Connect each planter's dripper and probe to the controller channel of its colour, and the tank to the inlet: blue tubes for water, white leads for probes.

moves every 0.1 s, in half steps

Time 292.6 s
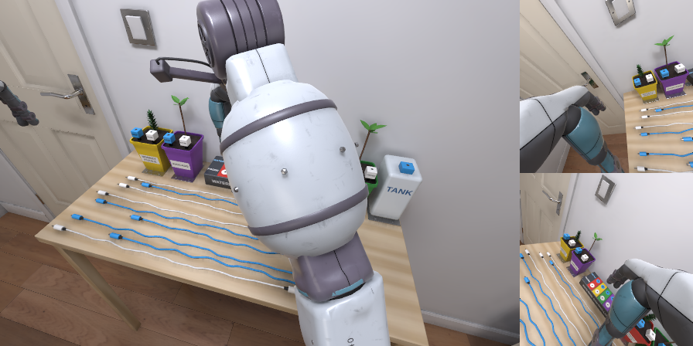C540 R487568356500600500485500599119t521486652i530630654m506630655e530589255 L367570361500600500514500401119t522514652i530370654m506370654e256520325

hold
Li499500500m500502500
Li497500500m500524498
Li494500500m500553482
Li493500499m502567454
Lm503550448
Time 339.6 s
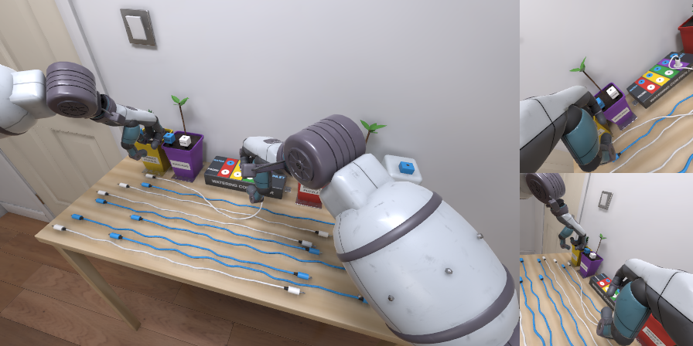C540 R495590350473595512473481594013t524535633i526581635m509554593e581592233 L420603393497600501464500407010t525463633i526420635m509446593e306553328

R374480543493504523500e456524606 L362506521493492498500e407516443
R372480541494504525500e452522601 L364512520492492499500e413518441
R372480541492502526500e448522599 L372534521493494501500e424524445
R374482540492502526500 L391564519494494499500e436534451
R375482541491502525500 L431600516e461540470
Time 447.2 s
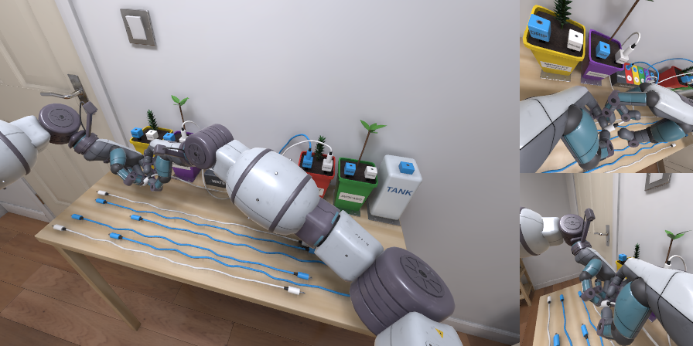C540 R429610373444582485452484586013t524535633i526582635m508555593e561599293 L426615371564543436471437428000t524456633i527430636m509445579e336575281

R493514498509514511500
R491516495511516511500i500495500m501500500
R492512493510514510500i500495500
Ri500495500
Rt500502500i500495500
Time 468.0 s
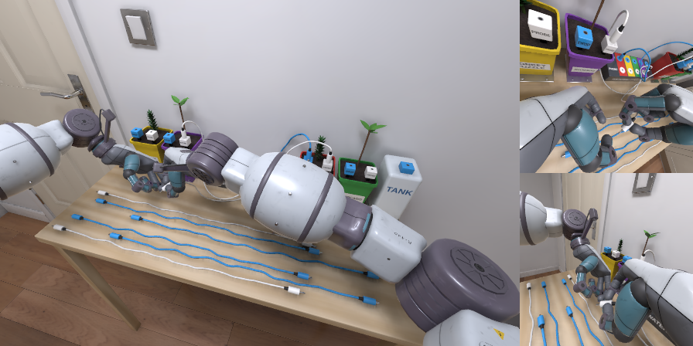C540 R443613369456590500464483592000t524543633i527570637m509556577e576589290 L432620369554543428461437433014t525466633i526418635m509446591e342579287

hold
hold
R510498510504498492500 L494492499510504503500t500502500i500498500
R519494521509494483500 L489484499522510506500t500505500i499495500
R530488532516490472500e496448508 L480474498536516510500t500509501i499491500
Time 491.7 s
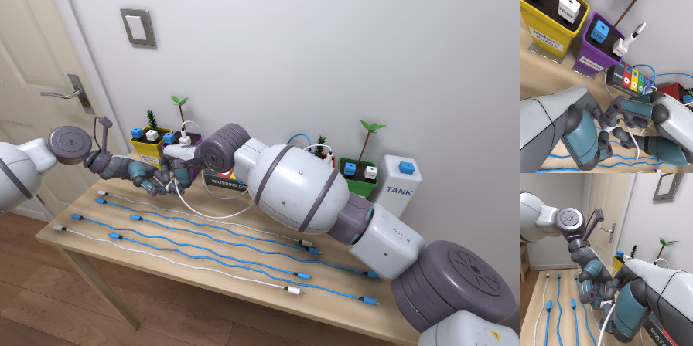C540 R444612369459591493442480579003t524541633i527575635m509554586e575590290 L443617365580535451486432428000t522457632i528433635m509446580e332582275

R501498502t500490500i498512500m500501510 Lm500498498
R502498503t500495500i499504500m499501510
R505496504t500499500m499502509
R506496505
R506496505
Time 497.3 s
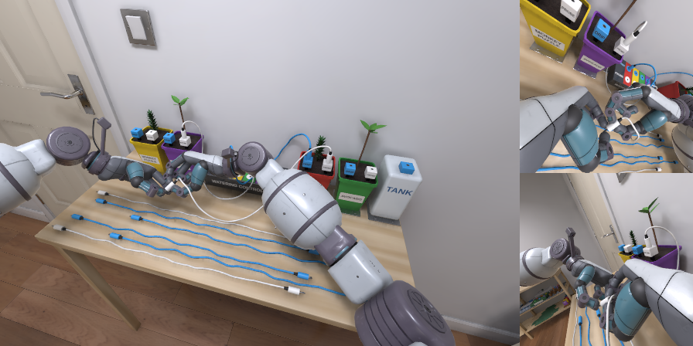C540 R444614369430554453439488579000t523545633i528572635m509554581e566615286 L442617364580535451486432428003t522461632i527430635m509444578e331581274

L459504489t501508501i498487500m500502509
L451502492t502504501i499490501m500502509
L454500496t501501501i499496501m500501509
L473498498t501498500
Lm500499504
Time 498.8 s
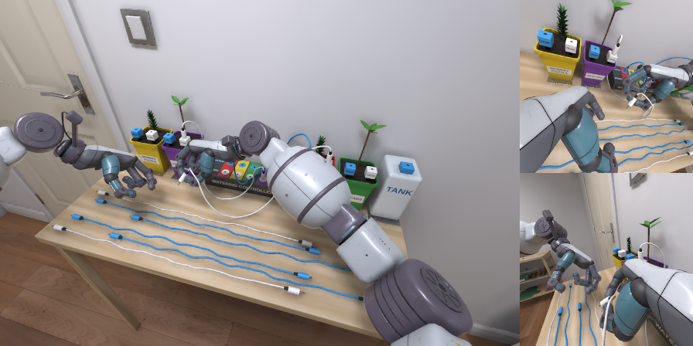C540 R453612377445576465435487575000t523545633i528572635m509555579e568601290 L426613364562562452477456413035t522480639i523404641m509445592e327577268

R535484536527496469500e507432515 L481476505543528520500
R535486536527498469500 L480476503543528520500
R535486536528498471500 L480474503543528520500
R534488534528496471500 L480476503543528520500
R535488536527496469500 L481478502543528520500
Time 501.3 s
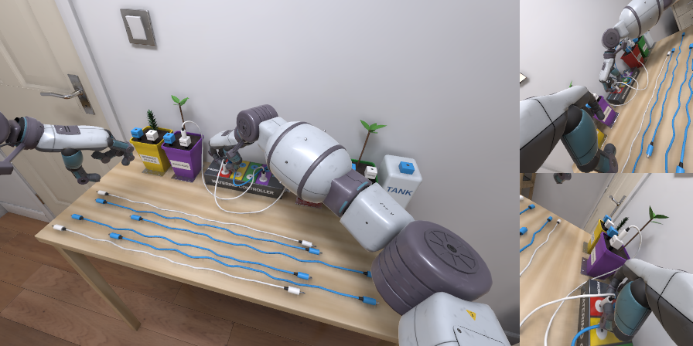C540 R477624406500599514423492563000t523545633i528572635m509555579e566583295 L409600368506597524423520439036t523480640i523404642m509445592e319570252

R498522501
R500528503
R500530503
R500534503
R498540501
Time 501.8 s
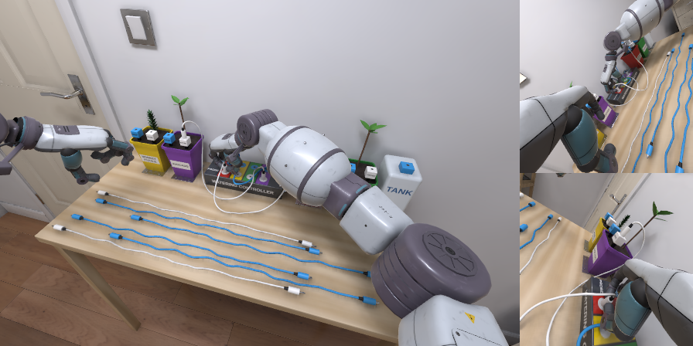C540 R477627407500599514423491563000t522545633i528572634m509555579e566584294 L409600368506597524423520439036t523480640i523404642m509445592e319570252

R500538503
R500538503
hold
hold
R500520500
R500504500
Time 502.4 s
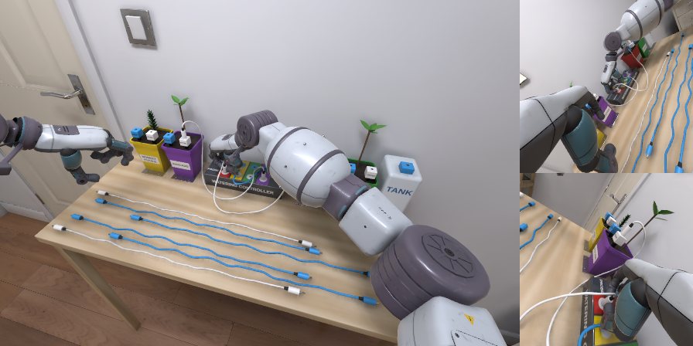C540 R477628406500599514423491564000t522545633i528572634m509555579e566585295 L409599368506597524423520439036t523480640i523404642m509445592e319570251

R500498500
R500494500
hold
hold
Rt505524486i503479487m500501499
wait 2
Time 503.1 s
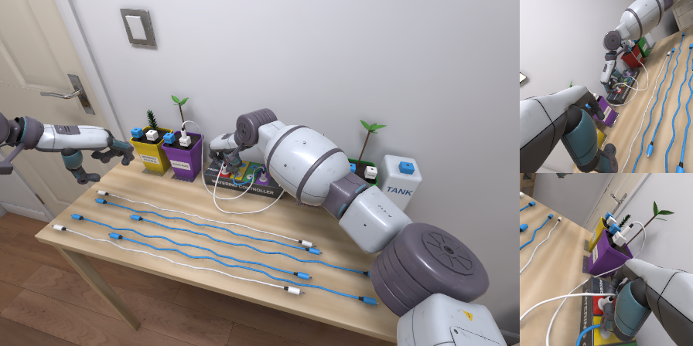C540 R477627406501599513423492563000t522545634i528572635m509556579e566584295 L409600368506597524423520439036t523480640i523404642m509445592e319570251

R500496500t505522488i503481489m500500501 L512496496t501496493i501503494
Rt504510494i501491495m500499506 L527492492502498499500t502492493i502507493
Rt503497498i499503499m500498512 L541488488t501489495i502509495
Rt502492499i498508500m500500510 L549488485502496499500t500490498i501510498
Rt502491500i499509500m499500508 L554486481i501505500
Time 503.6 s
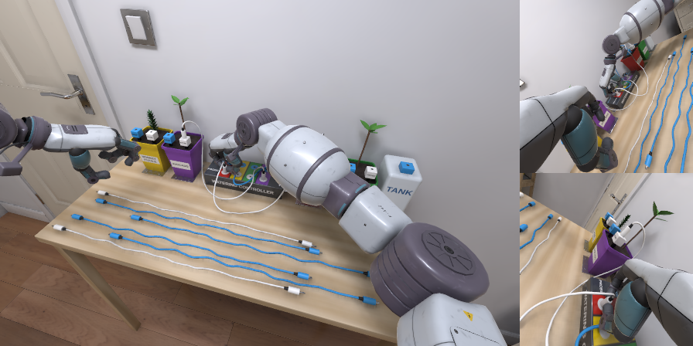C540 R477627407500599514423492563002t524542633i527575634m509554589e566584295 L416598366506597524424521438020t524470634i525413635m509445592e320571254

R499494498i499507501m499500504 L554486481503498498500i501505500
R497470492t501495501i500502501m500499503e506478501 L553486484503498498500t501500500e509498518
R493436485t500497500e511460501 L555486485e510496523
R490402467t499500500i500499500e523446497 L553484484503496500500t500499500
R491392443500502500500t499502500e537446492 L554486481t500499499i500504499
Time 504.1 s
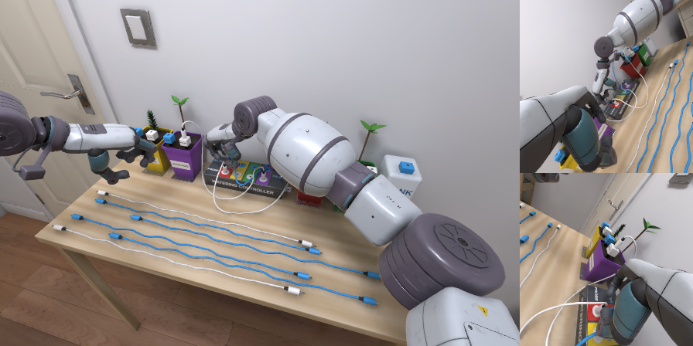C540 R476615403500599514423492564013t525534633i526580636m509554593e568577294 L430594362507596526426522437015t525467633i526418635m509445592e322571259

R513402422498514501500e567446478 L555486483503498498500t499500500i500501500
R540428408497526502500t500502500 L553484484503498498500t500499500i500501500
R574470407494540502500 L555486483503498498500i500498500
R598500411492550503500 L556486484502496499500
R610516414491558505500e610492437 L556488484i500499500
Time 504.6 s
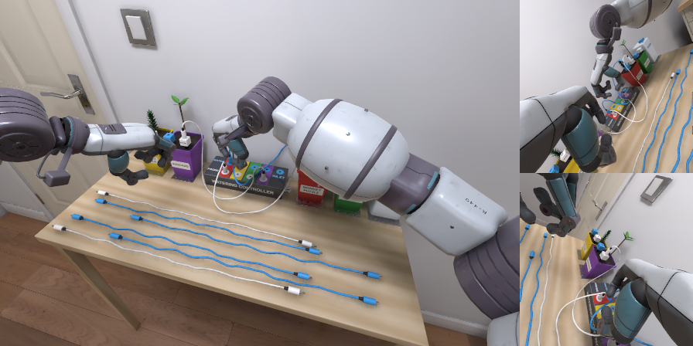C540 R488600382502599512442492581010t524536633i526580635m509554593e591568285 L444590358507595529428525436013t524465633i526419635m509445592e326571266

R612518416491558505500e601492434 L555488485502498499500
R610518414492558503500e591494434 L553486484502498499500
R610518414492558503500e584500435 L552484482503496498500
R612520413492558503500e578500434 L552486482
R612522416490558503500e569502436 L553486484503498500500
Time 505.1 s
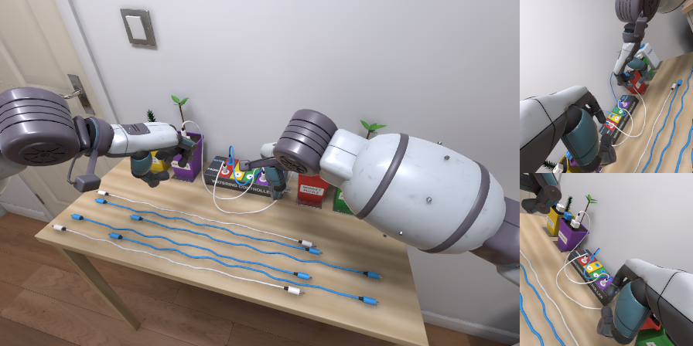C540 R516604360501600506489494599010t524536633i526580635m509554593e614568268 L457587354508595531430527434013t524465633i526418635m509445592e332573276

R609532418491556502500e562506436 L555486485503498500500
R599552425491550502500e555518440 L555486483502498499500
R574588445493538501500e539536452 L553486484502498499500
R543614467494522499500e521550471 L552486485502496499500
R517612486496510498500e507550487 L544490488
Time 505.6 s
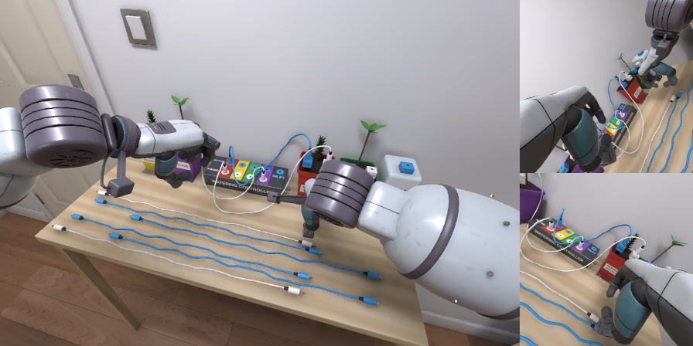C540 R536620344500600501526499597010t524536633i526580635m509554593e627574254 L471583350508594533431529433013t524465633i526418635m509445592e341572287

R505588496e502540496 L531496491502498499500
R501544502 L515494496
R499516498
hold
hold
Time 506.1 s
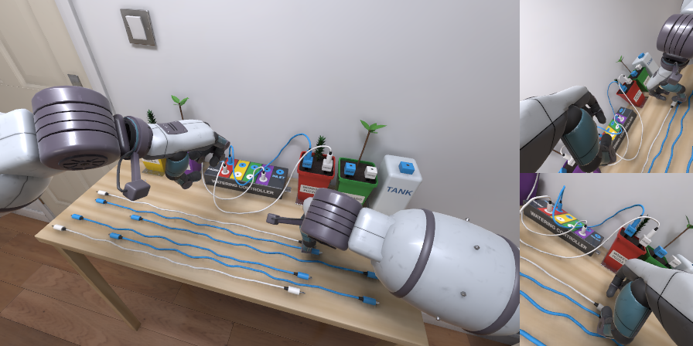C540 R537632343500600500527500596010t524536633i526580635m509554593e627580254 L475582348508594533432530433013t524465633i526418635m509445592e344572290

hold
hold
R493510508500504500500i500498500
R487518513500508500500t500504500i501496500
R484526515500510500500
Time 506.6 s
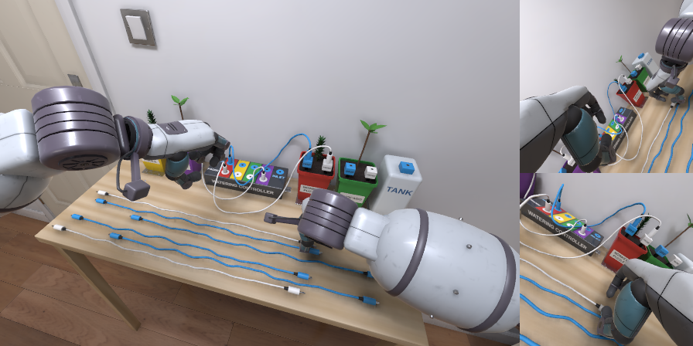C540 R536633344500600500530500595009t524537633i526579635m509554593e625581256 L475582348508594533432530433013t524465633i526418635m509445592e344572290

R485528514500508500500i500497500
R492532509t500502498i500496498m500500499
R499530506t500499500i500499500m500501500
R501524502t500499500i500499500
R501514502t500504499i500496499m500500498
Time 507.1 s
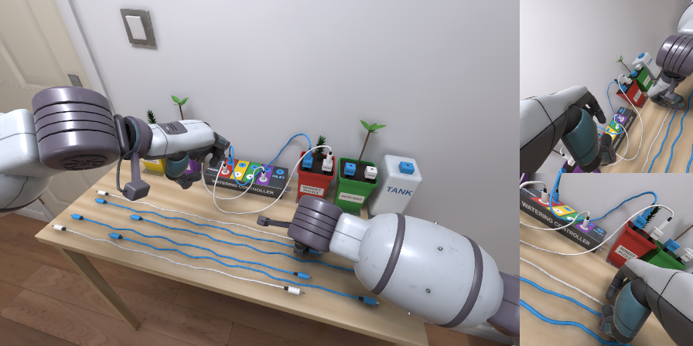C540 R534641347500600500533500594004t524540633i527575635m509555593e622585258 L475582348508594533432530433013t524465633i526418635m509445592e344572290

R500506503t500501500i500501500m499500500
hold
R500502500t500499501m500500501
Rt500499501
hold
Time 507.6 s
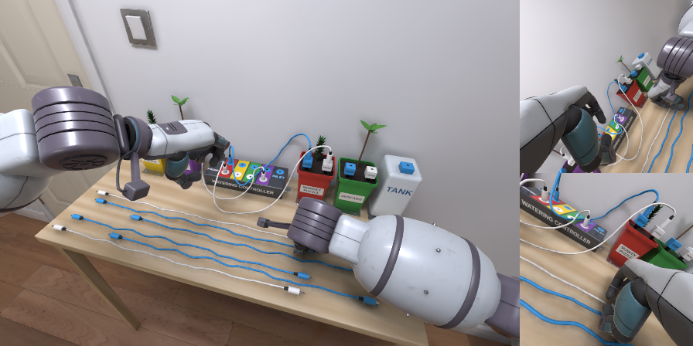C540 R534641347500600500533500594003t524542633i527576635m508555593e622586258 L475582348508594533432530433013t524465633i526418635m509445592e344572290

hold
hold
Rt500500501
Rt500504501i500496501
hold
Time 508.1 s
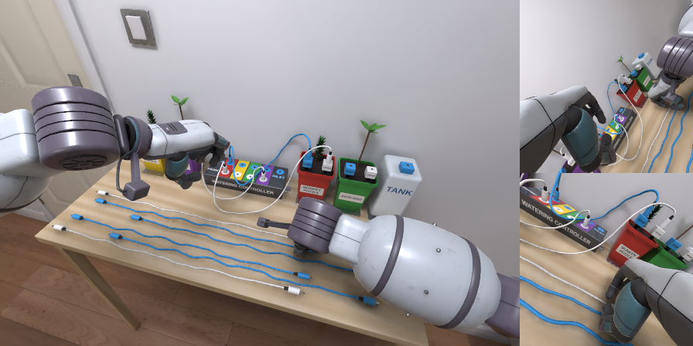C540 R534641347500600500533500594002t524542633i527575635m509555593e622586258 L475582348508594533432530433013t524465633i526418635m509445592e344572290

Rt500499500i500495500
Rt500498500i501495500
Ri501495500
Ri501495500
Ri501495499
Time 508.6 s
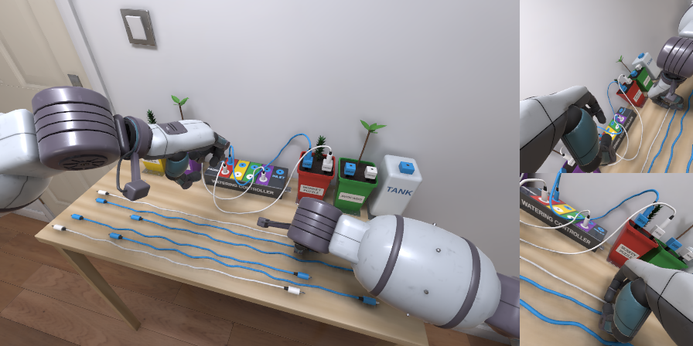C540 R534641347500600500533500594000t524543633i528567636m509554593e622586258 L475582348508594533432530433013t524465633i526418635m509445592e344572290

Ri501495499
Rt500501500i500498499
Rt500504499i500498499m500500499
R500500503t500506498i500497498m500500497
Rm500499496
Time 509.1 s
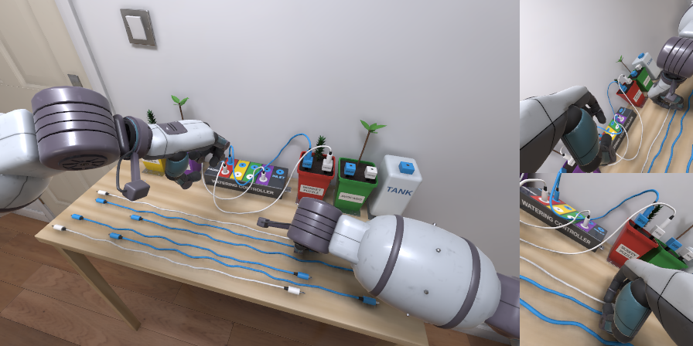C540 R534641347500600500533500594000t524543633i528564635m509555592e622586258 L475582348508594533432530433013t524465633i526418635m509445592e344572290

R502500509m500500496
R502500516t501504499m500500496e496494505
R504500528e492494509
R504500538m500500498e490494513
R503500536
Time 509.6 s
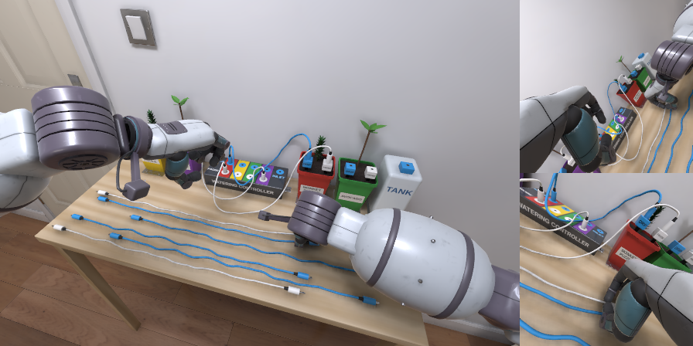C540 R535641352500600500533500594000t524544633i528564635m509554586e621585260 L475582348508594533432530433013t524465633i526418635m509445592e344572290

R503500530
R502500519
hold
R500500500
hold
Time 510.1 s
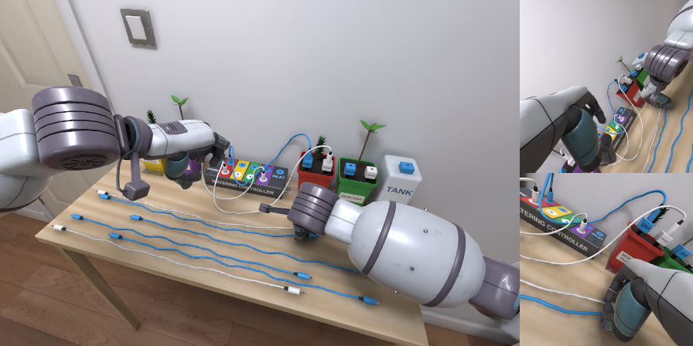C540 R535641356500600500533500594000t524544633i528564635m509554586e619585262 L475582348508594533432530433013t524465633i526418635m509445592e344572290

hold
hold
hold
hold
hold
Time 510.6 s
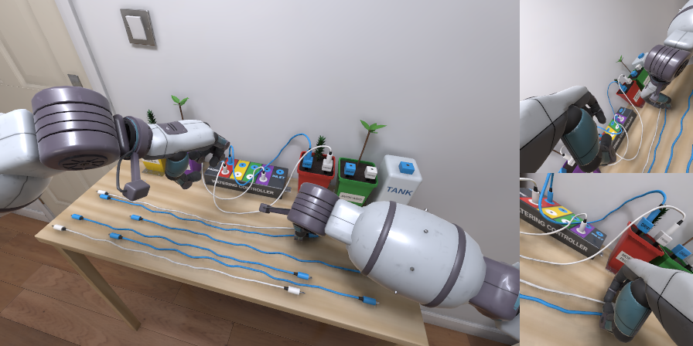C540 R535641356500600500533500594000t524544633i528564635m509554586e619585262 L475582348508594533432530433013t524465633i526418635m509445592e344572290

hold
hold
Rt501501499i500501499m500500501
R500502500t500493501i498512500m500500503
Rt500487499i497521500m500498505
Rt500485501i497520501m500499505
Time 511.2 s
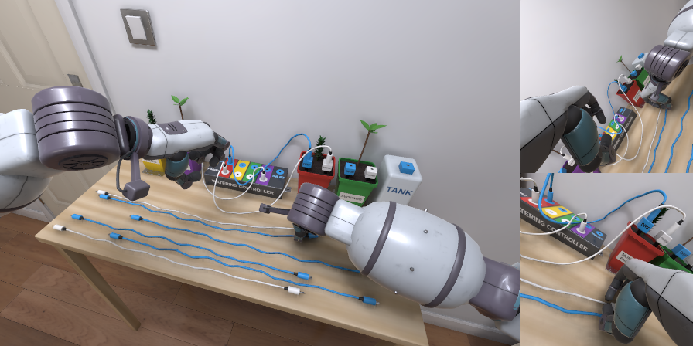C540 R535641356500600500533500594005t524539633i527575635m509554589e619585262 L475582348508594533432530433013t524465633i526418635m509445592e344572290

Rt500486501i498513500m500500504
Rt501490501
Rt501493500
hold
R500500497t500498500
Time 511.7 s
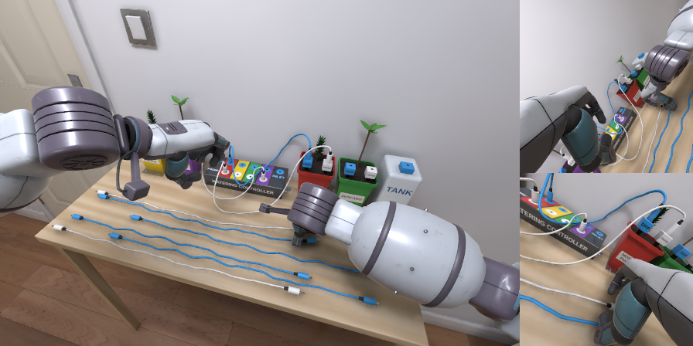C540 R535641356500600500533500594026t525524633i525588635m509554592e619585262 L475582348508594533432530433013t524465633i526418635m509445592e344572290

R499500496t500500501
R498500494t500501500
R498502494t500502500
R498502491t500502500
R498500491t500502500
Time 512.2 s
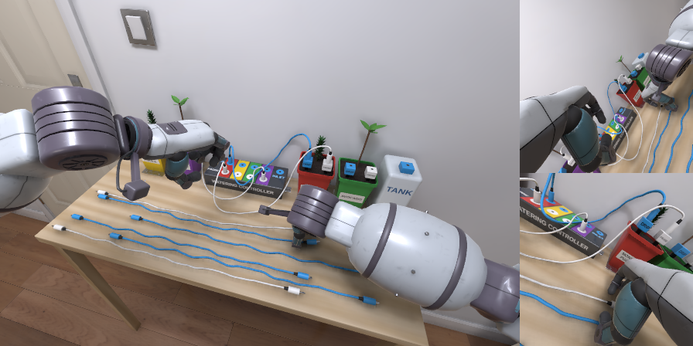C540 R535641355500600500533500594024t524527633i525588635m509554592e620585261 L475582348508594533432530433013t524465633i526418635m509445592e344572290

R498500491t500502500
R498500491
R498502491
R497500492
R498500494t499500501
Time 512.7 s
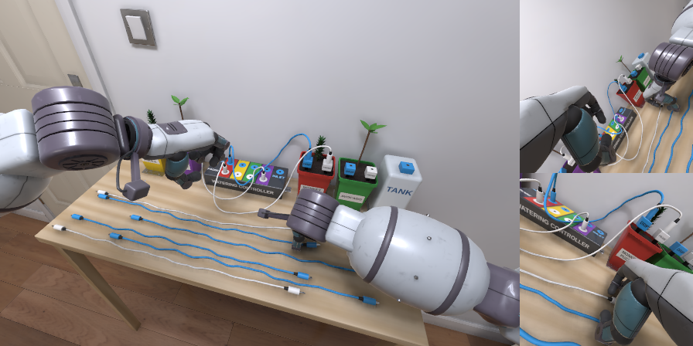C540 R534641353500600500533500594021t525529633i525588635m509554592e620585260 L475582348508594533432530433013t524465633i526418635m509445592e344572290

R498500494
R500494497
R503484500
R514470505e506480495
R525460509e513472490
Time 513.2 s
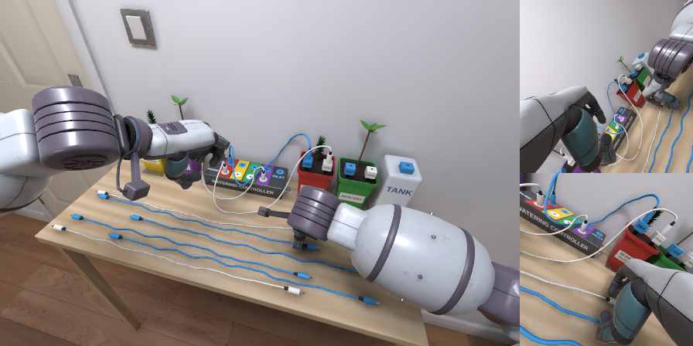C540 R535638352500600500533500594021t524529634i525588635m509554592e621584260 L475582349508594533432530433013t524465633i526418635m509445592e344572290

R534460511e515476486
R535470513e516484485
R527484509e511490489
hold
R501498502
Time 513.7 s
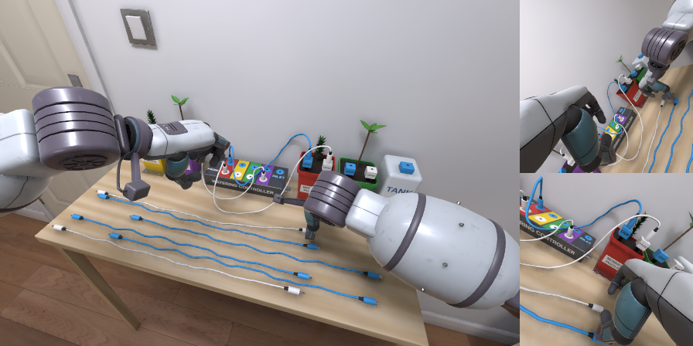C540 R542632354500600500533500594021t524529634i525588635m509554592e624580257 L475582348508594533432530433013t524465633i526418635m509445592e344572290

hold
hold
R501510502494490502500t500503500i500497500
R502520503488480504500t501505500i501495500
R504532502486474505500
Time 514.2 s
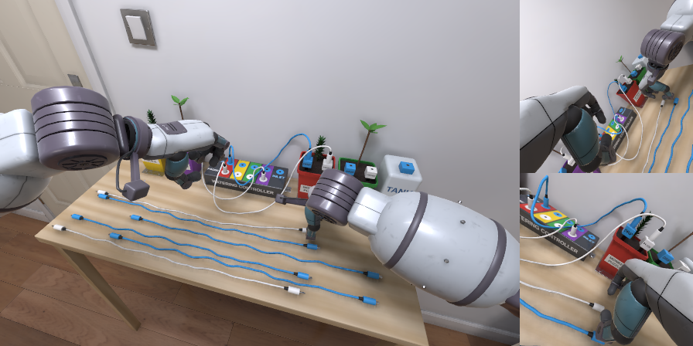C540 R542634355500600496527504596018t524531634i525585635m509554592e624580257 L475582348508594533432530433013t524465633i526418635m509445592e344572290

R503538500488476504500i500495500
R504536499492484503500i500496500
R502524499t499501499
R500512500t499502499
Rt500499499i500499499
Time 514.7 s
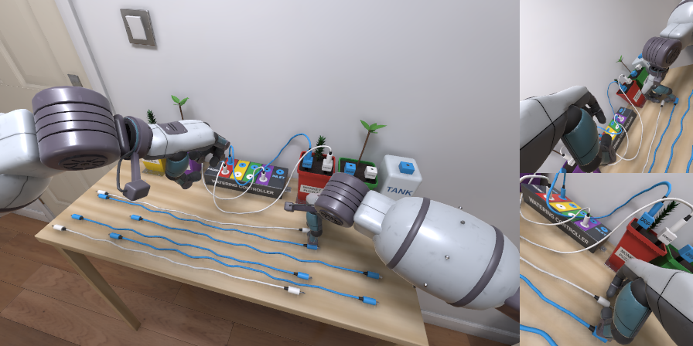C540 R542641354498599490515510598012t524535633i526580635m509554592e625584255 L475582348508594533432530433013t524465633i526418635m509445592e344572290

Rt501502499i501496499m500500498
Rt500501500i500500501m500500501
Rt500501500i500499500m500501500
Rt500501501i500499501m500500501 L506502501499500498500
Rt500504501i501495500 L514502499494500495500
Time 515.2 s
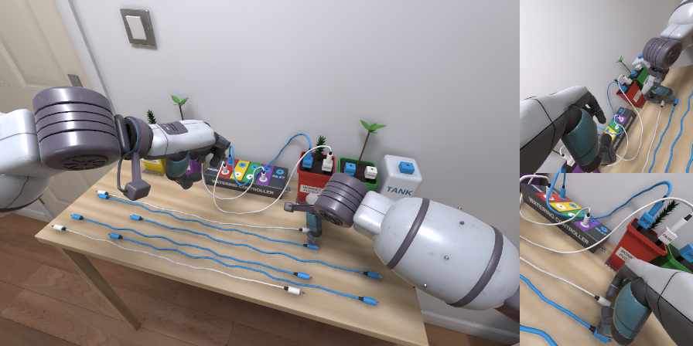C540 R542641354498600490515510598009t524536633i526578635m509554592e625584255 L476582348509594533432530433013t524465633i526418635m509445592e344572290

L526502500488500491500
Rt500504500i501495500 L533502500485498487500
Rt500504500i500495500 L538504500483498485500
Ri500495500 L540504499485498484500
Rt500503500i500495500 L540504499485498484500
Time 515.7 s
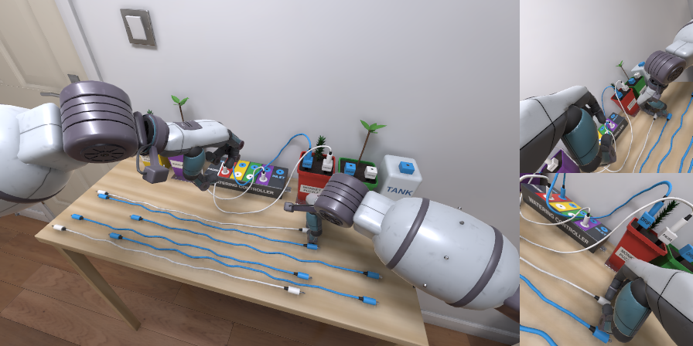C540 R542641354498600490515510598000t524542634i527570636m509554593e625584255 L485583348520596520437528428013t524465633i526418635m509445592e349574295

Rt500502499i500498499 L540504499483498485500
Rt500503498i501497498m500500498 L538504500483498485500
Rt500505497i501494497m500500497 L538504500483498485500
R500486500t500506497m500500496e500484503 L538504500484498482500
R498456501498500501500i501493497m500500497 L540504499484498482500
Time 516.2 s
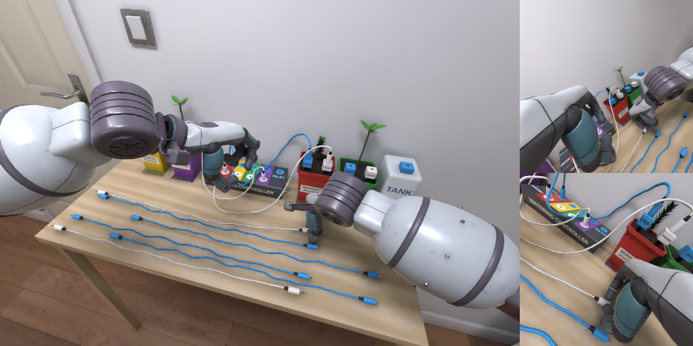C540 R542639354498599490515510598000t524542633i527570636m509554589e625583255 L496584347533594506442525423013t524465633i526418635m509445592e355578300

R494434502492498509500t501507497m500500497 L539504498483498485500
R486432498481498525500t501508497i501492496 L539506498483498485500e521510514
R479446493471496538500i502492496m500500498 L540506499485498484500
R477460493469496542500 L538506500485498484500
R473470491468496543500t502509496i502491494m500500498 L540506499483498485500
